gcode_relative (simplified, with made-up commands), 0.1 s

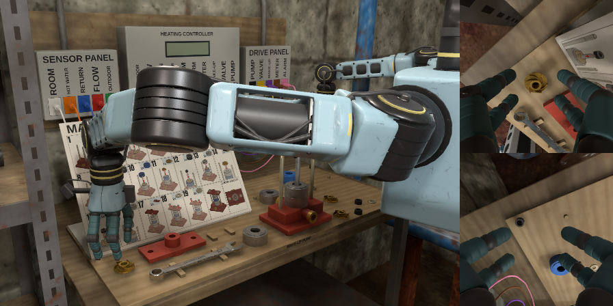R 517 -444 127, 1 0 -100, -81 59 -1, 53, tips 19 -35 117, 19 35 118, -19 35 118, -19 -35 118. L 533 364 67, 0 0 -100, 62 -78 0, 49, tips 19 33 131, 19 -32 131, -19 -32 131, -19 32 131. Base. Camera -110 757 464, 63 -73 -28, -76 -65 0

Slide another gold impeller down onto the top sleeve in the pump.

T1 G91 G1 X0.0 Y0.0 Z0.0 A0.0 B0.0 C0.0 S53.7
T2 G91 G1 X0.4 Y0.4 Z-3.3 A0.0 B0.0 C0.0 S48.5
